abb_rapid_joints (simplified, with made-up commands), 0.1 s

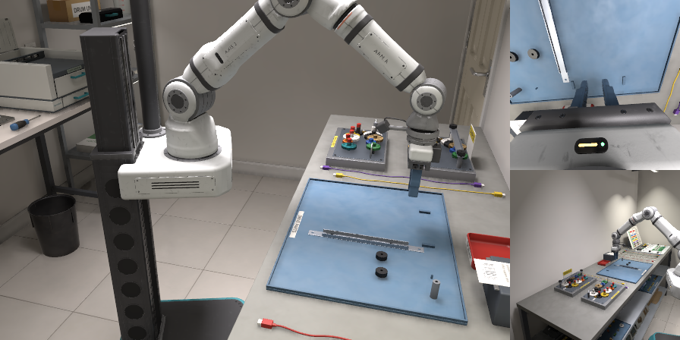R joints 27 42 87 0 51 -8, 601 -280 115, 0 0 -100, 33 94 0, 27. Torso joints 552. Base. Camera 174 -1234 615, 5 91 -42, 100 -5 0
MoveAbsJ [27.4,42.5,86.5,0.1,51.3,-8.2], v10, fine, tool0;
g_MoveTo 26.9;
Set_torso [551.7];
Set_base [0.0,0.0,0.0];

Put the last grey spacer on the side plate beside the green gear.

MoveAbsJ [32.0,45.0,81.7,-0.2,53.5,-12.6], v400, fine, tool0;
